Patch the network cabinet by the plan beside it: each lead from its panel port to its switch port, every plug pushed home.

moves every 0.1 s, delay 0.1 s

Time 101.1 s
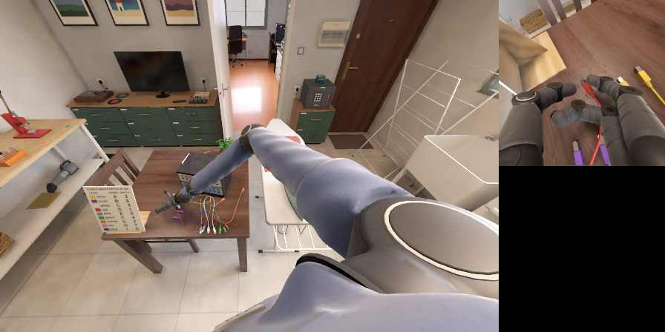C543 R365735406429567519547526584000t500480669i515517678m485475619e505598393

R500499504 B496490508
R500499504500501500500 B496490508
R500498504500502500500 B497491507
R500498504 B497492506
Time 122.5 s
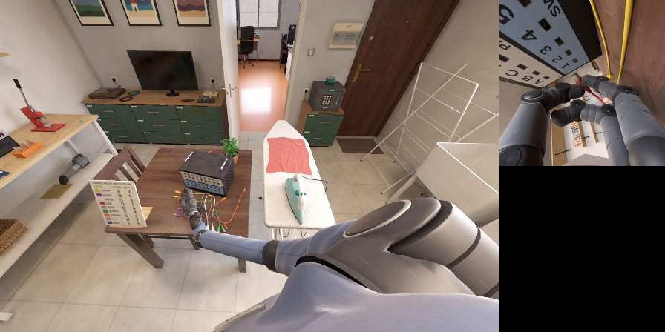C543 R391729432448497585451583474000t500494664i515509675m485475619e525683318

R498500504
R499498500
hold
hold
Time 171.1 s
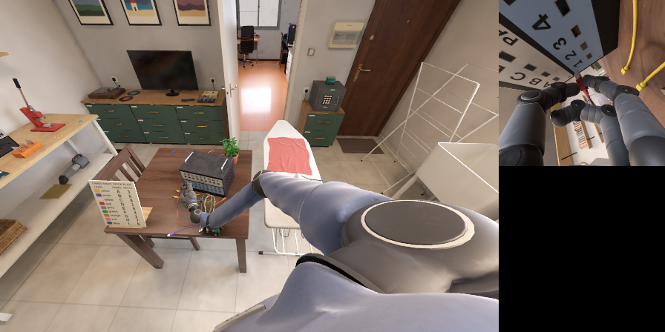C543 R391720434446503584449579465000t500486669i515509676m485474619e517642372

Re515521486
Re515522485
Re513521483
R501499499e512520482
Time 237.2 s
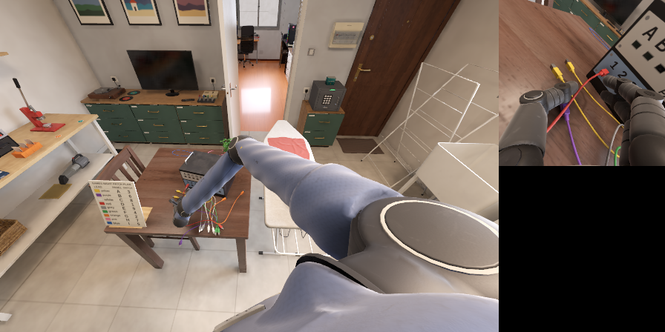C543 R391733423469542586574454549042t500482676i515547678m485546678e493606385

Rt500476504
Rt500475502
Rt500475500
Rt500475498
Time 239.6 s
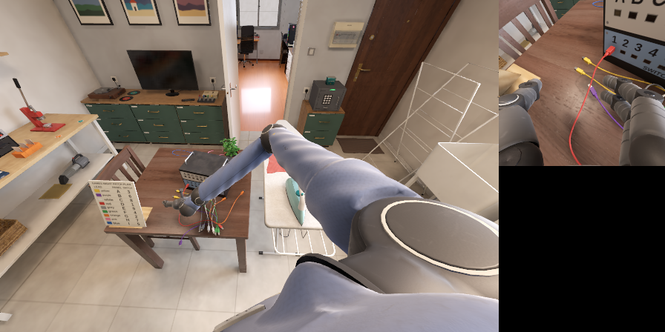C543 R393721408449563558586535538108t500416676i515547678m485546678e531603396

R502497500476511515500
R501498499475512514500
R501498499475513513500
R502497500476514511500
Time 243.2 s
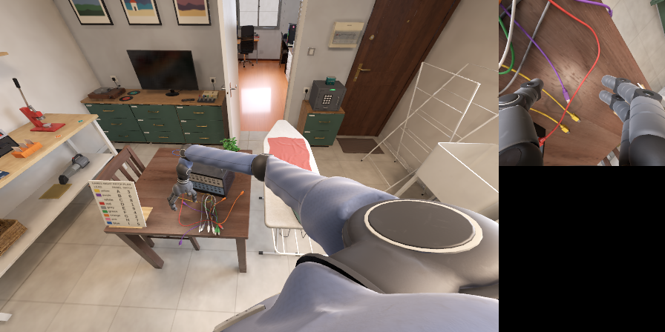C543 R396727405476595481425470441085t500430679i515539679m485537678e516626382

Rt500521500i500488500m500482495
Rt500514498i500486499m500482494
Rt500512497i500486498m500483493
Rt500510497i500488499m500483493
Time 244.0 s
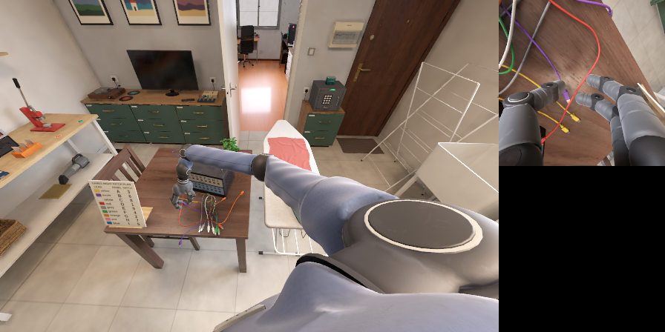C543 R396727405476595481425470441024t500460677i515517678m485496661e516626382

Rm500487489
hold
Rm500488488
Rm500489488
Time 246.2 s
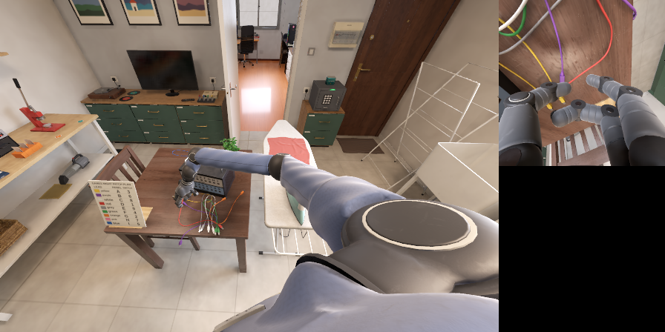C543 R396723406458591496462478410002t500471669i515517678m485475619e537628385

R501501501519478509500
R501501501520478507500
R502501500521478506500
R501500500521478504500
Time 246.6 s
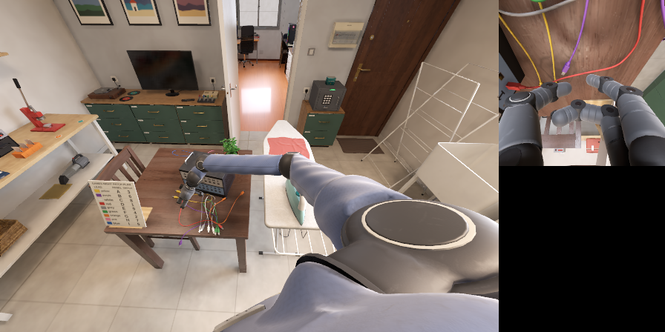C543 R396724407449586506494503400002t500471669i515517678m485475619e546626386

R501501501522479503500
R500501500522480501500
R501501500522480500500
R500500501523480498500
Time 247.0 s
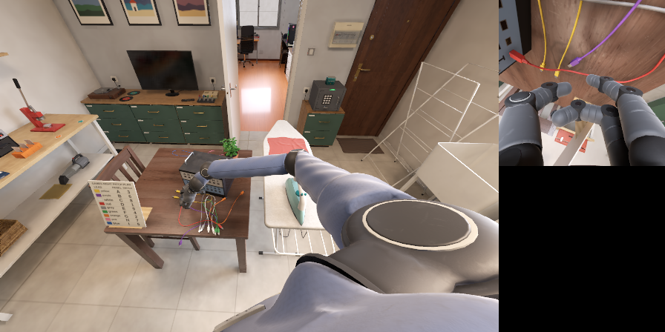C543 R396724408444581516524534409002t500471669i515517678m485475619e551623388

R501502500523480497500
R500501499523481495500
R501501500523482494500
R500500500523482493500
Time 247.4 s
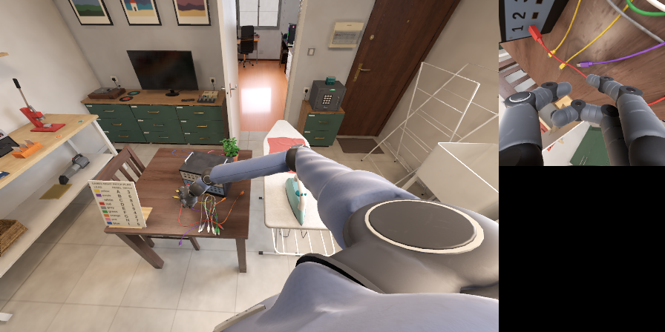C543 R397725408443578527550558436002t500471669i515517678m485475619e550619390

R500500500524483491500
R500501499523484490500
R499501499523484488500e481485508
R500500500523485487500
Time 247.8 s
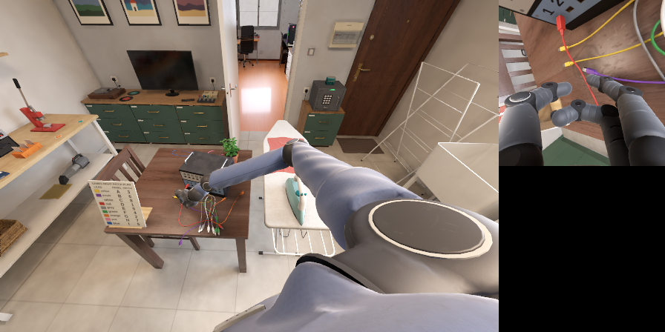C543 R397726409446575539571565473002t500471669i515517678m485475619e545613393

R499500500523486486500
R499500499522487484500
R499500499522488482500
R499501500521490481500
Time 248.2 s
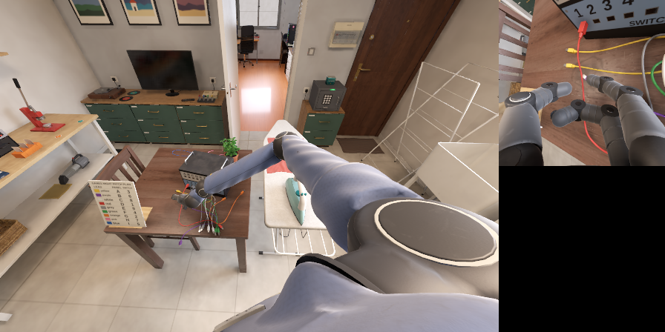C543 R397726410453571553586551508002t500471669i515517678m485475619e533607395

R499503500520492481500
R499510500516494483500
R499516499511496487500
R500513499506498493500
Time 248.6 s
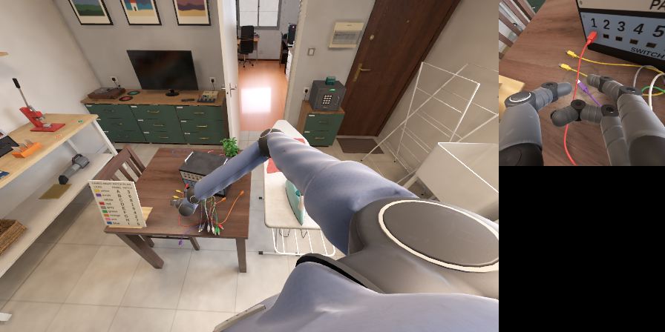C543 R398731411463567564593526527002t500471669i515517678m485475619e520605394

R500505499503500497500
hold
hold
hold
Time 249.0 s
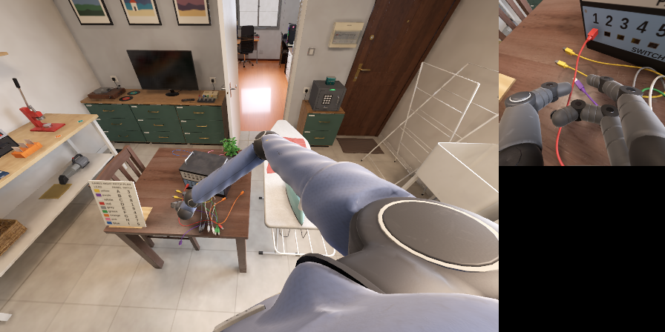C543 R398732411464566566593523528002t500471669i515517678m485475619e517606393

hold
Rt500509500
hold
hold
hold
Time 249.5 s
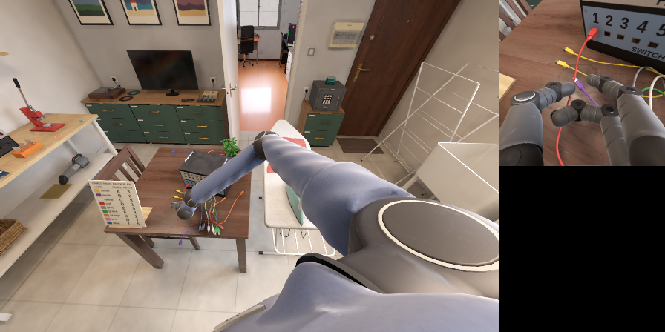C543 R398732411464566566593523528000t500479669i515517678m485475619e517606393

hold
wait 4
R510511491
R518523485500501500500
R515523487
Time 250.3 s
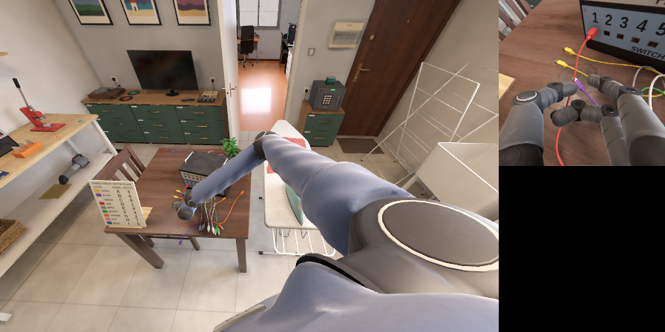C543 R401736409465566566594522527000t500480669i515517678m485475619e518608392

R504513496
R496506502
R492502504
R490499505
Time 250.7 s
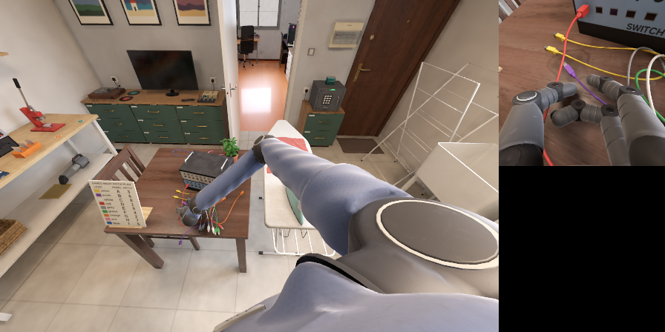C543 R402742408465566566594523527000t500480669i515517678m485475619e516610391

R490499505
R491498506
R491498506
R491498506
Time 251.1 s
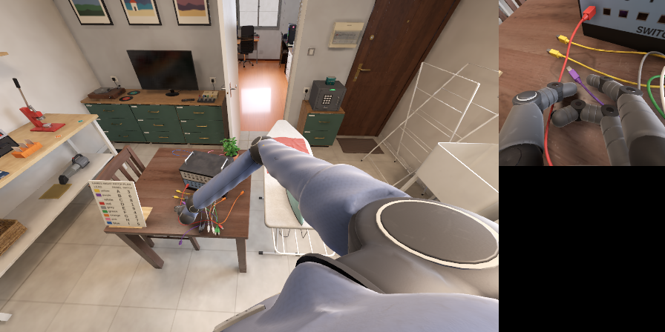C543 R398742411465566566594523527000t500480669i515517678m485475619e513610390

R491499506
R491499505
R492499504
R494498502
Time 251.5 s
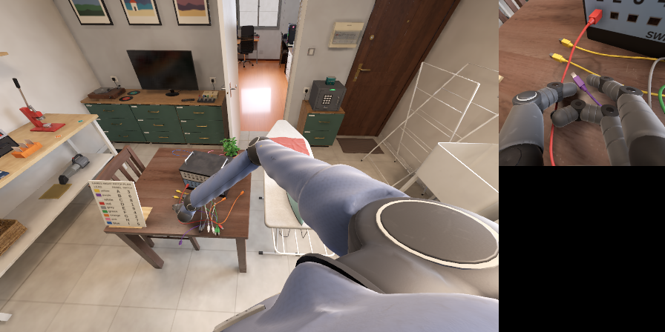C543 R394742414465566566594523527000t500480669i515517678m485475619e511611389

R497498501
hold
hold
hold
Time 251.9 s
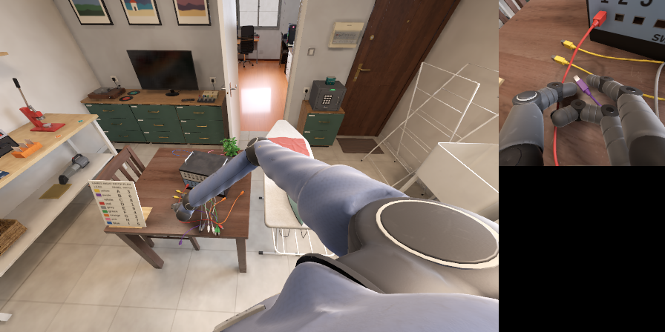C543 R393742415465566566594523527000t500480669i515517678m485475619e510611389

R499501499
R499503500
R499503500
hold
hold
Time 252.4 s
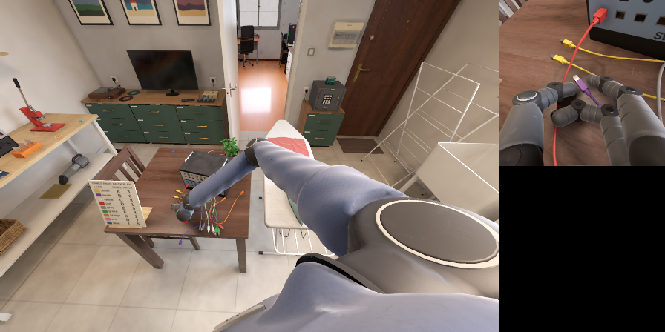C543 R393743415465566566594523527000t500480669i515516678m485475619e509611389

R500500498
hold
Rt500500499
Rt500500497i500501501
Rt500497498
Rt500500499
Rt500500501i500502501
R500501498i500503501
Rt500500501
Rt500500501i500504501
R499501498t500500501i500505501
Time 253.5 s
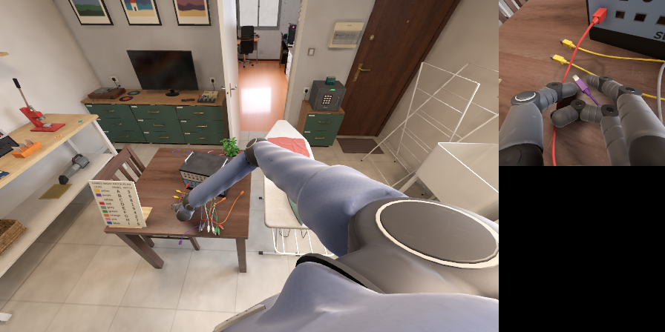C543 R393743415465566567594522527000t500480668i515516678m485475619e509612389

hold
R500501498i500506502
Rt500507500i500501502
Rt500512498i500482493
Rt500519493i500482492
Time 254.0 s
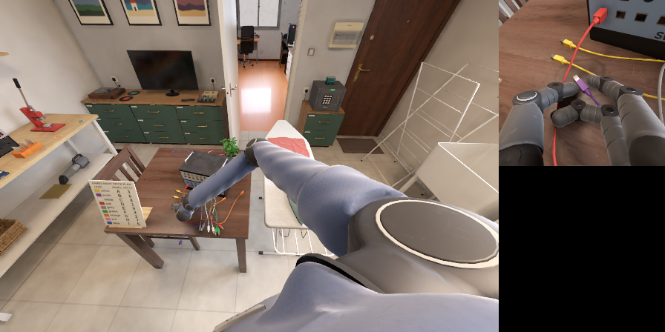C543 R392743415465566567594523527000t500484669i515514678m485475619e509612389

Rt500520491
Rt500519491
hold
R502503499500500500500t500515493i500486494
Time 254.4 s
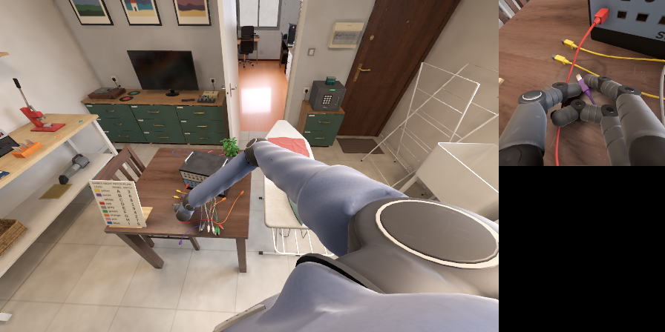C543 R392743415465566566593523527000t500489668i515513676m485475619e509611389

Rt500511494
Rt500508495
Rt500505496
Rt500502497
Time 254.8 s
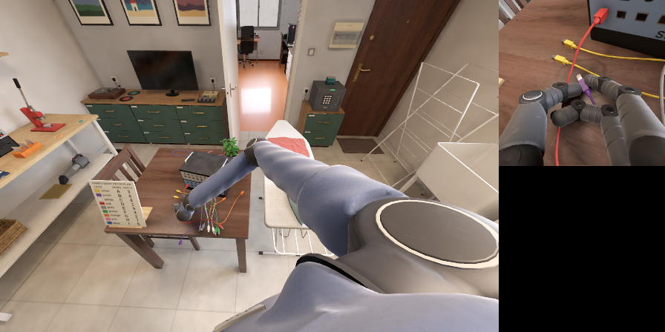C543 R392743415464566566593524527000t500488668i515512676m485475619e509611389

Rt500501497
Rt500502497
R500501498t500504496
R499497497500498499500t500508495
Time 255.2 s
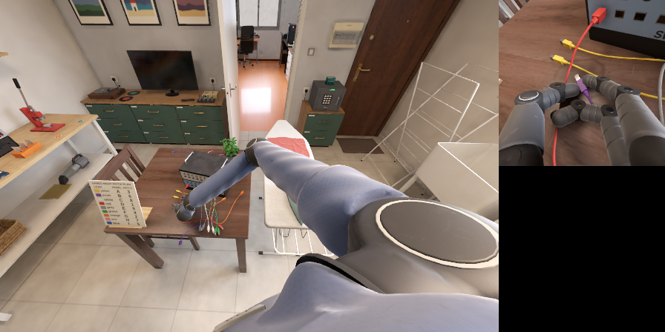C543 R393743415464566566593523527000t500484667i515509675m485475619e509611389

R499492496500496500500t500511494
R499483495500493500500t500515493
R499474494500489500500t500518492
R496474489500482500500t500520491e509467515
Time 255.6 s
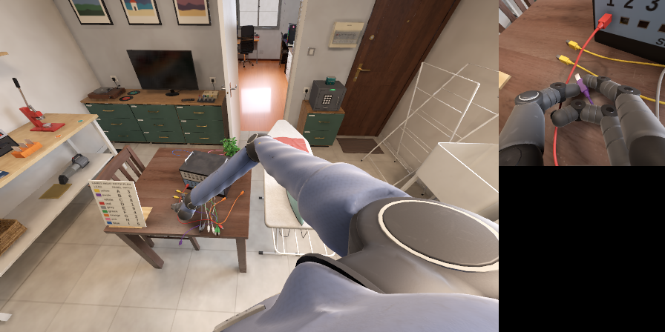C543 R392738413458566562590523536000t500488666i515512676m485475619e511604392

R492479484500476501500e515474513
R489485480500472500500t500515492e522489509
R486490479500470500500e517491507
R483495478500469501500
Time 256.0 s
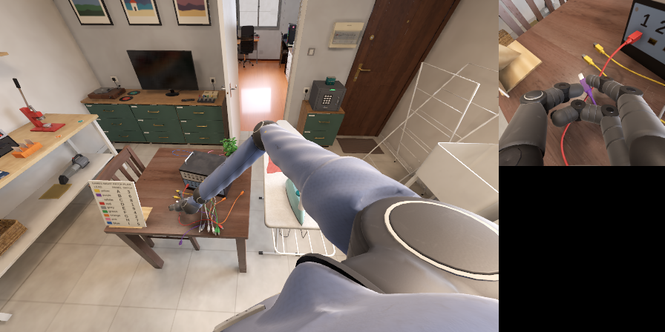C543 R387731405438566543571523567000t500492667i515516677m485475619e518595397

R480498478499469501500
R476502478498473501500
R473507480498479500500
R470513482497483500500
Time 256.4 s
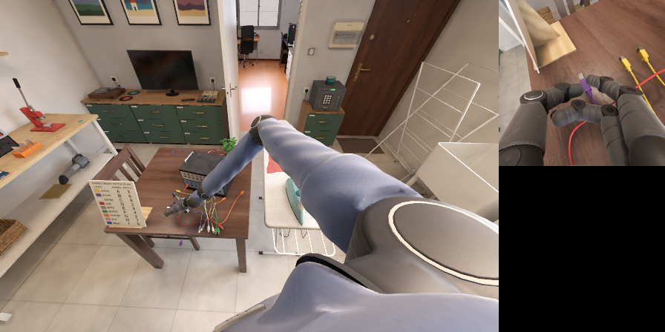C543 R378733396427566516541524588000t500492667i515516677m485475619e512592397

R468517485496486500500
R472520488497490500500
R477518490499494500500
R484512493
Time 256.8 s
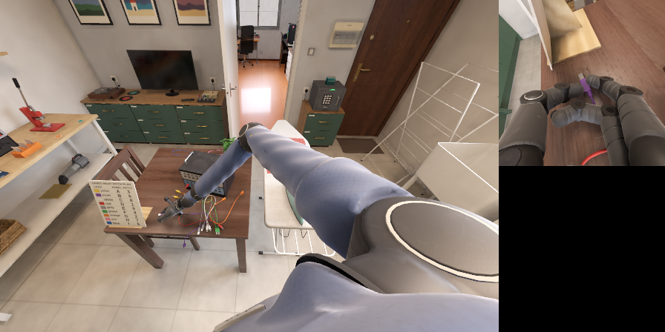C543 R366741391425566502527528592000t500492667i515516677m485475619e501598391

R491507495500499500500
R496503498
R497501498
hold
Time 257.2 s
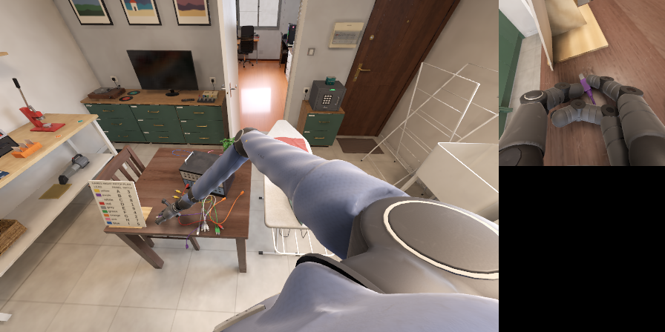C543 R363743390425566501526528592000t500492666i515516677m485475619e498601390

hold
hold
Rt500486502i500506500
Rt500487502i500510501
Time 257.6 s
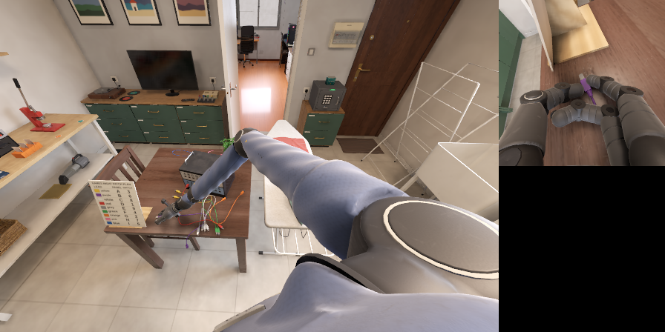C543 R363743390425566502526528592000t500491666i515516677m485475619e498601390

R499501498t500490500i500512501
Rt500487501i500513503
Rt500490502i500513504
Rt500493502i500510504
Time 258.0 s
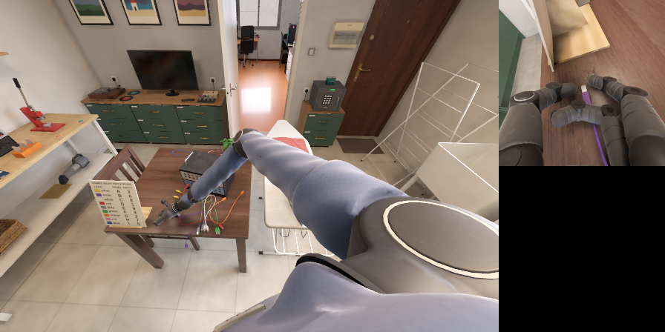C543 R363743390425566501526528592001t500474668i515521676m485475619e498601390

Ri500506504
Rt500500501i500504503
Ri500502503
Ri500503503
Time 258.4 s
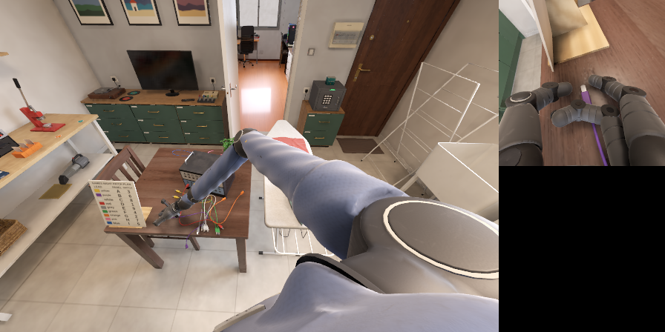C543 R363743390425566502526528592002t500472669i515519677m485475619e498601390

hold
Ri500506503
R499500498i500508503
R499491498i500510502
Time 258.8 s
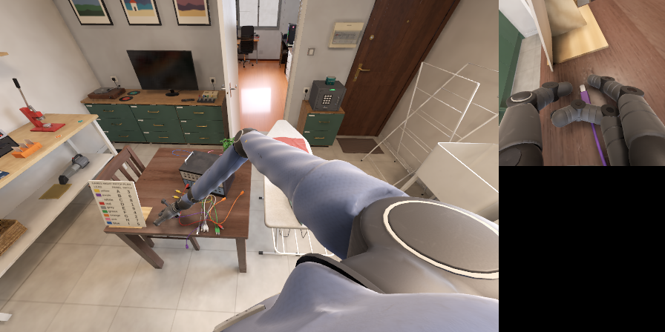C543 R363743390425566502527528592002t500472670i515519678m485475619e498601390

R499481498i500511501
R499474500i500504499
R501474499i500496499
R500481499i500493499e500486504
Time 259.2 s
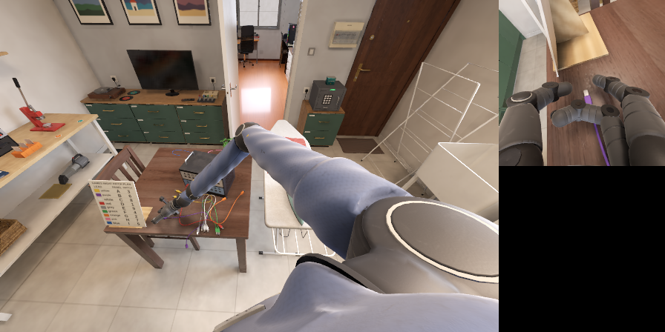C543 R363734390425566502527528592006t500472670i515527679m485475619e501594393

R500491498i500494499
R499497498
hold
hold
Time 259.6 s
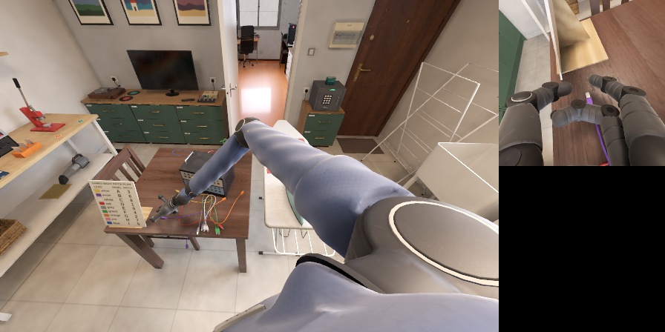C543 R363732390425566502527528592003t500472670i515521678m485475619e500591393

hold
Rt500482502
Rt500470506
Rt500470505
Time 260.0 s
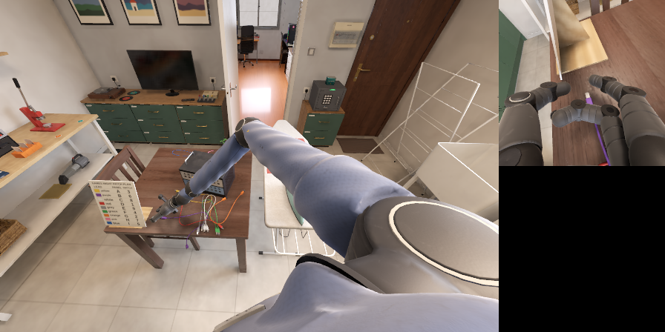C543 R363732390425566502527528592018t500458673i515521678m485475619e500591393

Rt500475503
Rt500479501
Rt500484501
hold
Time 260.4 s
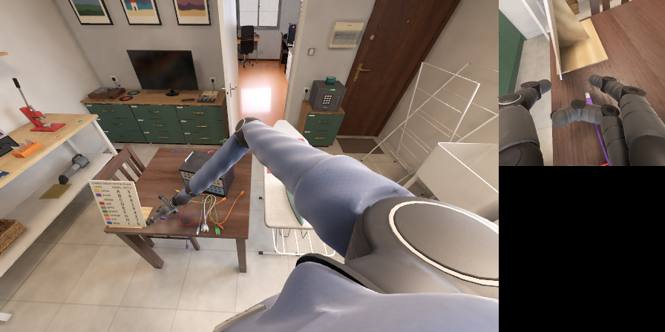C543 R363732390425566501527528592047t500428676i515521678m485475619e500591393

hold
hold
R507487487497502499500t500501500
R516476476492505498500t500501499
